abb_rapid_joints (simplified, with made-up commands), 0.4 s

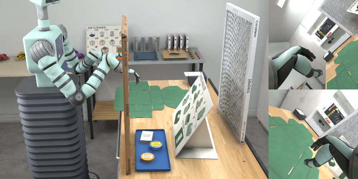R joints 30 14 -25 112 36 -108 67, 485 -95 1090, 21 1 -98, 98 6 21, 40, tips 12 13 105, 18 65 105, 4 65 105. L joints 13 19 -36 132 -9 -91 74, 427 144 1134, 67 9 -73, -73 -10 -68, 40, tips 13 -12 104, 18 -65 105, 3 -65 105. Torso joints 402. Base. Camera 483 -1935 1821, 1 92 -39, 100 -1 -2
T_ROB_R: MoveAbsJ [30.2,14.2,-24.6,111.6,36.2,-107.5,67.0], v10, fine, tool0;
T_ROB_R: g_MoveTo 40.1;
T_ROB_R: Set_thumb [12.4,12.6,104.5];
T_ROB_R: Set_index [17.7,65.2,105.2];
T_ROB_R: Set_middle [3.5,65.5,104.9];
T_ROB_L: MoveAbsJ [12.5,19.2,-35.6,132.1,-9.3,-90.8,74.4], v10, fine, tool0;
T_ROB_L: g_MoveTo 40.3;
T_ROB_L: Set_thumb [12.8,-12.4,104.5];
T_ROB_L: Set_index [17.7,-65.2,105.2];
T_ROB_L: Set_middle [3.5,-65.4,104.8];
Set_torso [402.2];
Set_base [0.0,0.0,0.0];

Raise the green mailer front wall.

T_ROB_R: MoveAbsJ [29.8,14.0,-24.7,112.9,36.2,-108.7,67.4], v80, fine, tool0;
T_ROB_R: g_MoveTo 39.9;
T_ROB_R: Set_thumb [13.1,12.4,104.5];
T_ROB_R: Set_index [17.7,65.4,105.2];
T_ROB_R: Set_middle [3.5,64.8,104.5];
T_ROB_L: MoveAbsJ [11.9,19.4,-35.8,133.3,-9.6,-91.2,74.3], v80, fine, tool0;
T_ROB_L: g_MoveTo 40.1;
T_ROB_L: Set_thumb [12.1,-12.3,104.5];
T_ROB_L: Set_index [17.7,-65.4,105.2];
T_ROB_L: Set_middle [3.5,-64.7,104.5];
Set_base [2.9,-0.8,0.0];
